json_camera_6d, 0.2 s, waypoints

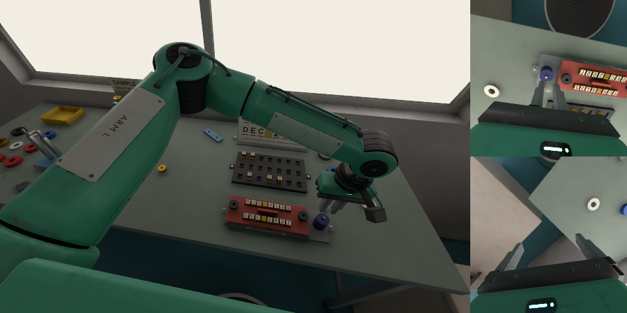R 601 87 373, 1 70 71, -70 -50 50, 110. L 250 139 497, -1 69 72, -98 -14 11, 19. Base. Camera 562, 0 -70 -72
{"right": {"position": [0.601, 0.087, 0.373], "rotation": [-0.711, 0.506, -0.488, -0.703, -0.504, 0.502], "gripper": 0.110}, "left": {"position": [0.250, 0.139, 0.497], "rotation": [-0.177, 0.707, -0.685, -0.984, -0.136, 0.114], "gripper": 0.019}, "base": [0.000, 0.000, 0.000]}

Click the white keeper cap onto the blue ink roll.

{"right": {"position": [0.601, 0.086, 0.373], "rotation": [-0.711, 0.506, -0.488, -0.703, -0.504, 0.502], "gripper": 0.110}, "left": {"position": [0.256, 0.155, 0.509], "rotation": [-0.177, 0.708, -0.684, -0.984, -0.134, 0.116], "gripper": 0.011}, "base": [0.000, 0.000, 0.000]}
